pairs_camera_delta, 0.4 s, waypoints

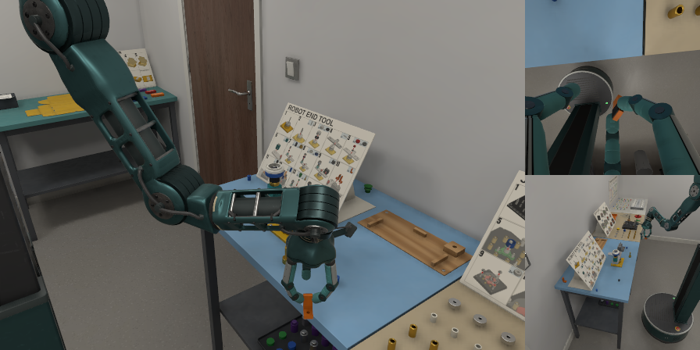R 90 232 797, 0 90 43, -4 43 -90, 43, tips 0 -56 152, 14 8 153, -15 9 153. Base. Camera 1529, -2 -90 -44

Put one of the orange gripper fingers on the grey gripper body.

position x=+31 y=-97 z=+104 rotation rx=+0.7 ry=-10.5 rz=-7.3 grip=-15 thumb thumb_x=+0 thumb_y=+0 thumb_z=+0 index index_x=-11 index_y=-6 index_z=-5 middle middle_x=+11 middle_y=-6 middle_z=-5 | base forward=+0 left=+0 turn_left=+0.0
